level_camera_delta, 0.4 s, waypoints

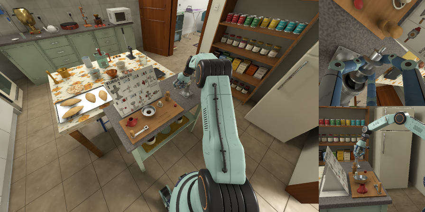R 162 575 748, -22 93 29, -68 -36 64, 30, tips 0 -23 146, 26 15 146, -15 8 146. Base. Camera 731, 0 75 67, 100 0 0

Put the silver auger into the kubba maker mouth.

R511498509501500500485t500521490i472484486m529490481
